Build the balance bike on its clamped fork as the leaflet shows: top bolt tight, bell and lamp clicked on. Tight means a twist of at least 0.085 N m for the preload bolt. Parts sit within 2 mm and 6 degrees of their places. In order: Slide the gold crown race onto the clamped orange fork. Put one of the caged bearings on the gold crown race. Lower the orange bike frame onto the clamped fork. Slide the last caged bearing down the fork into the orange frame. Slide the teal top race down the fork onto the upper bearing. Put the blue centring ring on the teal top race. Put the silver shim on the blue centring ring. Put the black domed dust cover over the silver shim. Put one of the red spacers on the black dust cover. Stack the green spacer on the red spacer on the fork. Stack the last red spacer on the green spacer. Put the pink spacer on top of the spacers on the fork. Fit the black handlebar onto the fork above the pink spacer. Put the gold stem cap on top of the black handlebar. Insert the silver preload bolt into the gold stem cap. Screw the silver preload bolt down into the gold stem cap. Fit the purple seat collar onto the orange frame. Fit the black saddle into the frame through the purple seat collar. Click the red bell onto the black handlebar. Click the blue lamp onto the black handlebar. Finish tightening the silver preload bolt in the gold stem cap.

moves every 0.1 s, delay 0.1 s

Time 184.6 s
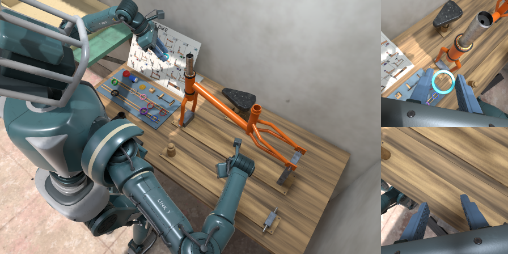C555 R532726363496593537599499512054e499655279 L475671459555583494492498400038e381663485

L529467484502513496500
L536478485501508497500
L542489486
L537500490
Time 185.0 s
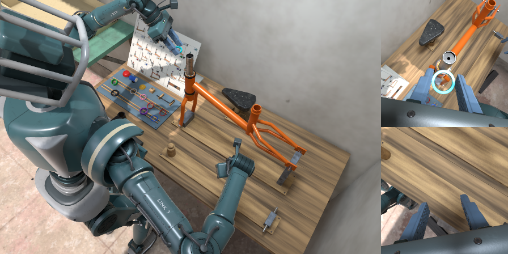C555 R532726363496593537599499512054e499655279 L490659452557581486477500403038e395655481

L526505495
L513505498
hold
hold
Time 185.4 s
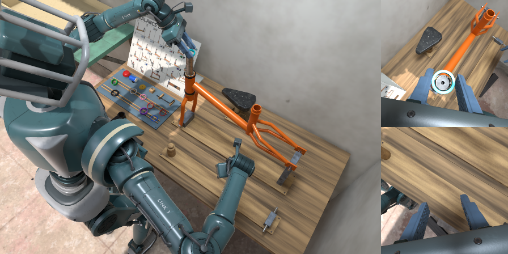C555 R532726363496593537599499512054e499655279 L499660449557581487478500403038e404653475

hold
L499504500
L499508500
L499512500
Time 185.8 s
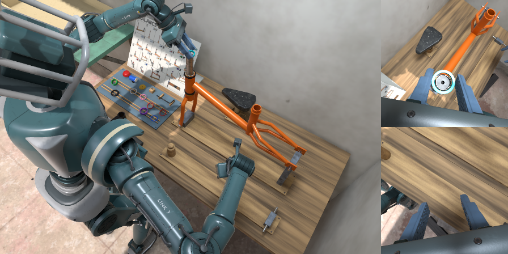C555 R532726363496593537599499512054e499655279 L499662449557581487478500403038e404653476

L499516500
L500527500
L500535500
L500535500
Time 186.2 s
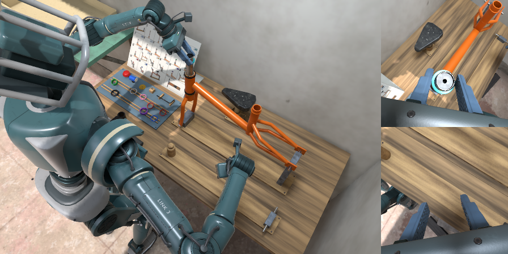C555 R532726363496593537599499512054e499655279 L499671449557581487478500402038e402658476

L499529500
L499521500
L500513500
L500506500
